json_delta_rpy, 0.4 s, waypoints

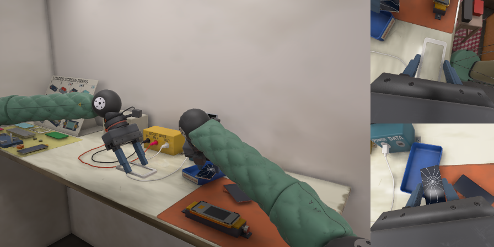R 771 273 917, 48 31 -82, 54 -84 0, 49. L 550 342 949, 20 -52 -83, -93 -37 0, 58. Camera 234 -439 1297, 51 82 -25, 85 -53 0

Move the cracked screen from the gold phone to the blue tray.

{"right": {"position": {"x": 23.9, "y": 38.2, "z": 0.0}, "rotation": {"roll": 0.4, "pitch": 0.0, "yaw": -17.6}, "grip": 0.35}, "left": {"position": {"x": -0.4, "y": 0.4, "z": 0.5}, "rotation": {"roll": 0.1, "pitch": 0.0, "yaw": 0.0}, "grip": 0.44}}
